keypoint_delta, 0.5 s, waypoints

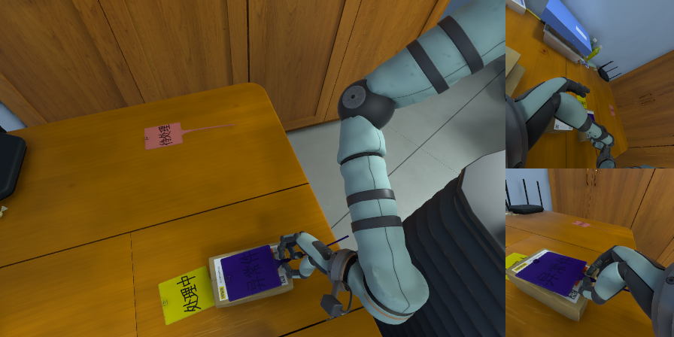R 53 546 138, -60 79 -12, -26 -4 97, 1, tips 15 28 90, 15 47 92, 6 37 56. L 83 334 -128, -15 -1 99, 90 -40 13, 81, tips 13 10 103, 18 -89 104, 3 -89 105. Camera 605, 0 84 54, 100 0 0

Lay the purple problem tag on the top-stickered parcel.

R500508500499500504501500496t500503498i500497498m500500500 L500500500499500501499501501
